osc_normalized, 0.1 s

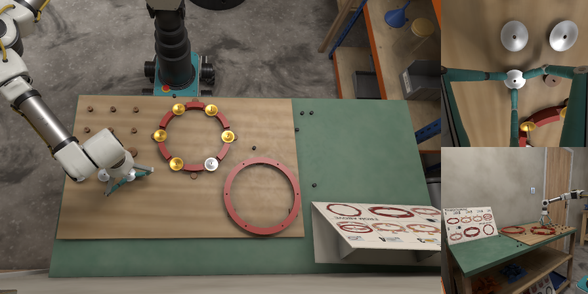R 652 -92 4, 0 0 -100, -87 49 0, 34, tips 0 -22 166, 21 12 167, -21 12 167. Base. Camera 898 151 1020, -33 5 -94, 0 100 6

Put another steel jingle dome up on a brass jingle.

[-0.010, 0.007, 0.069, 0.000, 0.000, 0.000, 0.78, 0.000, 0.000, 0.000, 0.000, 0.000, 0.000, 0.000, 0.000, 0.000, 0.000, 0.000, 0.000]
